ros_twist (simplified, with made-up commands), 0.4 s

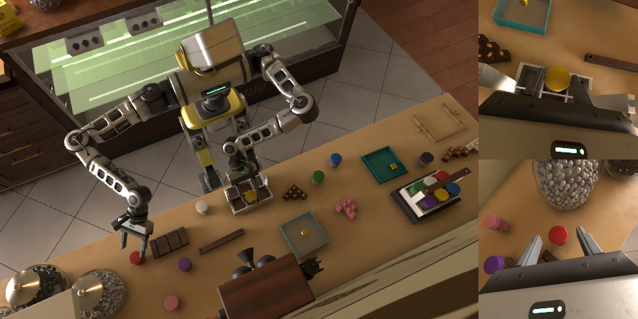R 484 -487 106, 52 -51 -69, -70 -71 0, 68. L 460 -25 70, 72 2 -70, 2 -100 -1, 50. Base. Camera 852 -161 1165, -45 13 -89, 39 92 -7

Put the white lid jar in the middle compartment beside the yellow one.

right_twist: {linear: {x: 0.000, y: 0.000, z: 0.000}, angular: {x: 0.00, y: 0.00, z: 0.00}}
right_gripper: {position: 0.068}
left_twist: {linear: {x: -0.004, y: -0.007, z: 0.066}, angular: {x: 0.00, y: 0.00, z: -0.04}}
left_gripper: {position: 0.050}
cmd_vel: {linear: {x: 0.000, y: 0.000}, angular: {z: 0.000}}
